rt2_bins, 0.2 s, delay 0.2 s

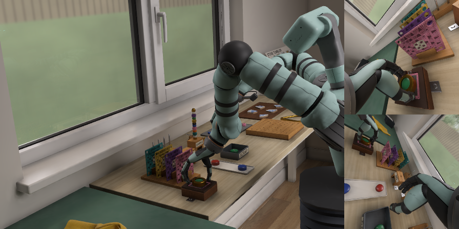R 496 -228 133, 0 0 -100, 90 44 0, 40, tips 13 13 105, 17 66 105, 3 66 105. L 528 73 53, 1 -1 -100, -96 -29 0, 54, tips 13 -6 104, 17 -74 106, 3 -72 105. Base. Camera 188 1308 622, 31 -91 -26, -95 -30 -7

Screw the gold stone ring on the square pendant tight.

0 128 128 128 128 128 128 130 128 128 128 128 128 128 128 128 128 128 128 128 128 128 128 127 128 126 128 128 131 128 128 131 128 128 128 128
